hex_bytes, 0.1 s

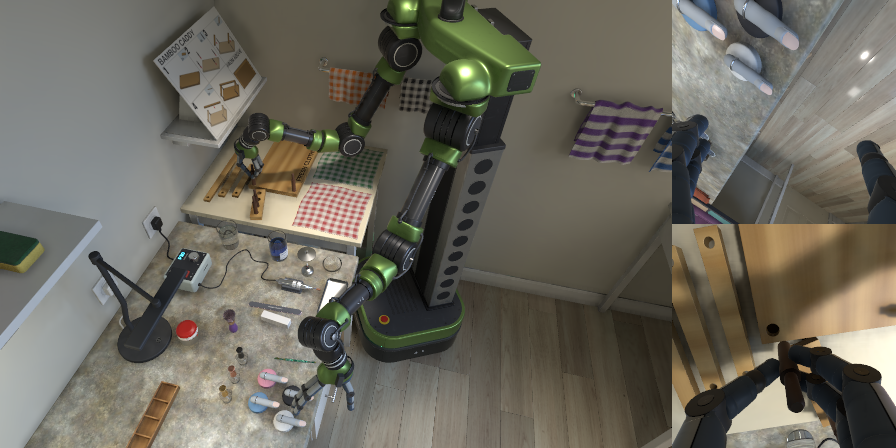R -323 1129 1327, 4 100 0, 95 -4 -30, 4, tips 0 -10 145, 12 12 147, -12 8 146. L -27 1146 441, -25 88 -41, 93 33 15, 126, tips 0 75 145, 12 -74 147, -12 -74 147. Base. Camera 1219, 0 73 68, 100 0 0

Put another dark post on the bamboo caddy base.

82C7DA80C800800800FFF800800800800800800800800800800800800800800800000800800800800800800800800800800800800
